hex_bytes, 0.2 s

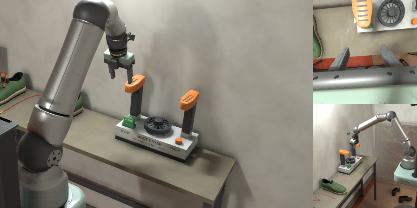R -76 643 1430, 13 96 26, 90 0 -43, 68. Base. Camera 975, 5 46 89, 100 -10 0

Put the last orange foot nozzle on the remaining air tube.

done
